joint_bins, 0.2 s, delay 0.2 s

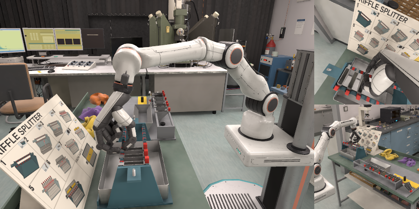R joints -24 42 53 -18 82 4, 695 361 140, -41 21 -89, 91 3 -42, 0, tips 25 55 154, 25 85 156, 9 64 90, -15 61 80, -31 59 72. Torso joints 415. Base. Camera 610 928 509, -3 -94 -35, -100 3 1

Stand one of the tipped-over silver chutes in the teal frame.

128 128 128 128 128 128 5 128 127 128 127 130 128 128 128 128 128 128 128 128 128 128 128 128 128 128
